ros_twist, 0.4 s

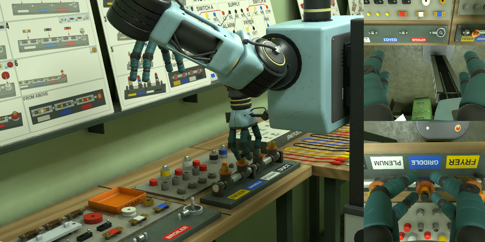R 340 -147 98, -10 0 -100, -1 100 0, 17, tips 19 -17 131, 19 16 131, -19 17 131, -19 -17 131. L 359 202 388, 0 0 -100, 0 -100 0, 112, tips 19 66 131, 19 -66 131, -19 -66 131, -19 66 131. Base. Camera -544 1279 597, 60 -77 -23, -79 -60 -5

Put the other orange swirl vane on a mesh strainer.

right_twist: {linear: {x: 0.007, y: -0.008, z: 0.026}, angular: {x: 0.00, y: 0.00, z: 0.00}}
right_gripper: {position: 0.023}
right_thumb: {thumb_x: 0.000, thumb_y: 0.000, thumb_z: 0.000}
right_index: {index_x: 0.000, index_y: 0.000, index_z: 0.000}
right_middle: {middle_x: 0.000, middle_y: 0.000, middle_z: 0.000}
right_ring: {ring_x: 0.000, ring_y: 0.000, ring_z: 0.000}
left_twist: {linear: {x: 0.000, y: 0.000, z: 0.000}, angular: {x: 0.00, y: 0.00, z: 0.00}}
left_gripper: {position: 0.112}
left_thumb: {thumb_x: 0.000, thumb_y: 0.000, thumb_z: 0.000}
left_index: {index_x: 0.000, index_y: 0.000, index_z: 0.000}
left_middle: {middle_x: 0.000, middle_y: 0.000, middle_z: 0.000}
left_ring: {ring_x: 0.000, ring_y: 0.000, ring_z: 0.000}
cmd_vel: {linear: {x: 0.000, y: 0.000}, angular: {z: 0.000}}
